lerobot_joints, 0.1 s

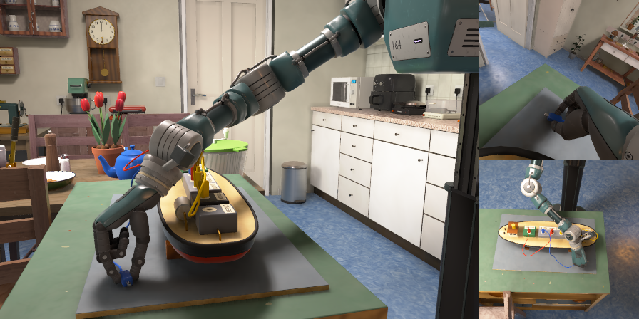R joints 57 9 -85 63 39 -40 56, 610 142 845, -8 24 -97, 95 30 0, 2, tips 15 34 125, 17 59 126, 6 43 73, -10 40 65, -21 39 58. Torso joints 805. Camera 496 734 1136, -11 -98 -19, -99 11 0
{"j1.pos": 56.8, "j2.pos": 8.7, "j3.pos": -84.8, "j4.pos": 63.4, "j5.pos": 39.2, "j6.pos": -40.2, "j7.pos": 56.1, "grip.pos": 2, "thumb_x.pos": 15.3, "thumb_y.pos": 34.3, "thumb_z.pos": 124.7, "index_x.pos": 17.3, "index_y.pos": 58.8, "index_z.pos": 125.6, "middle_x.pos": 6.1, "middle_y.pos": 43.4, "middle_z.pos": 72.8, "ring_x.pos": -10.2, "ring_y.pos": 40.1, "ring_z.pos": 64.5, "little_x.pos": -21.1, "little_y.pos": 39.1, "little_z.pos": 58.1, "t1.pos": 804.5}

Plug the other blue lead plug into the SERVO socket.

{"j1.pos": 58.6, "j2.pos": 9.6, "j3.pos": -84.2, "j4.pos": 67.4, "j5.pos": 38.7, "j6.pos": -44.0, "j7.pos": 56.9, "grip.pos": 0, "thumb_x.pos": 17.3, "thumb_y.pos": 60.3, "thumb_z.pos": 113.7, "index_x.pos": 20.3, "index_y.pos": 33.8, "index_z.pos": 114.6, "middle_x.pos": 6.1, "middle_y.pos": 43.4, "middle_z.pos": 69.8, "ring_x.pos": -10.2, "ring_y.pos": 40.1, "ring_z.pos": 61.5, "little_x.pos": -20.1, "little_y.pos": 39.1, "little_z.pos": 55.1, "t1.pos": 804.6}
